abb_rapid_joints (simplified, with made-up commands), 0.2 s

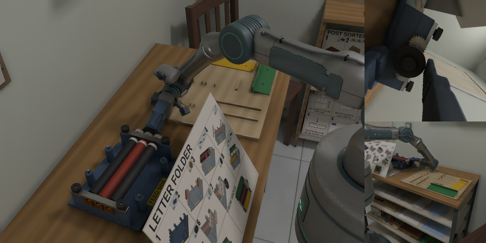R joints 26 84 55 67 108 -64, 631 -56 90, -5 100 -1, -19 0 98, 64. Torso joints 245. Base. Camera 229 677 816, 29 -70 -65, -93 -36 -3
MoveAbsJ [26.3,84.1,55.2,66.5,108.3,-64.5], v10, fine, tool0;
g_MoveTo 63.7;
Set_torso [245.1];
Set_base [0.0,0.0,0.0];

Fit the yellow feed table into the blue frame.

MoveAbsJ [27.8,85.2,52.4,65.9,109.8,-63.3], v100, fine, tool0;
